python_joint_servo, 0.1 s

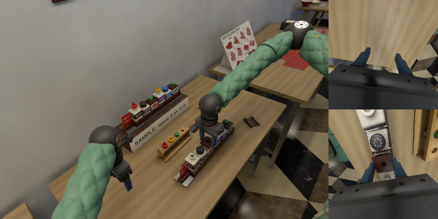R joints 105 24 -108 117 -83 74 170, 615 50 103, 0 0 -100, 99 17 0, 48. L joints 113 75 -108 117 97 -91 -39, 642 455 183, 0 0 -100, -99 -16 0, 70. Torso joints 533. Camera 216 522 807, 64 -42 -64, -60 -79 -9
right.servo_j([1.841, 0.425, -1.883, 2.041, -1.445, 1.284, 2.963])
right.gripper.move(0.048)
left.servo_j([1.973, 1.307, -1.889, 2.051, 1.686, -1.585, -0.677])
left.gripper.move(0.070)
torso.move(0.533)

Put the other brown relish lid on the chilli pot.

right.servo_j([1.838, 0.425, -1.885, 2.040, -1.448, 1.283, 2.965])
right.gripper.move(0.039)
